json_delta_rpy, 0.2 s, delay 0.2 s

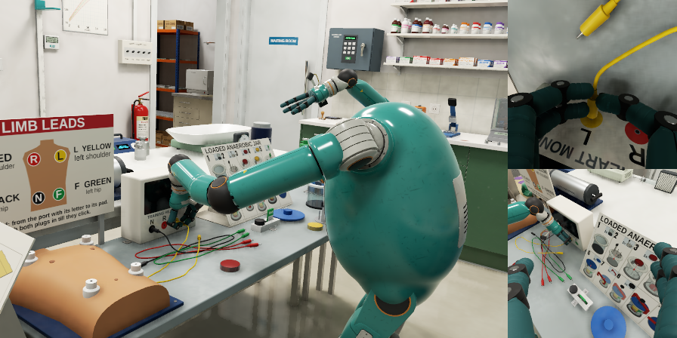R 388 -236 418, 70 51 -50, 59 -81 0, 126, tips 0 -75 146, 12 74 147, -12 74 147. L 598 105 38, 17 -34 -93, 17 94 -31, 4, tips 0 12 130, 12 -7 130, -12 -10 131. Base. Camera -238 1319 558, 43 -88 -21, -89 -45 6

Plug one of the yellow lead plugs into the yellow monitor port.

{"left": {"position": {"x": 3.7, "y": -0.3, "z": 0.1}, "grip": 0.00}}
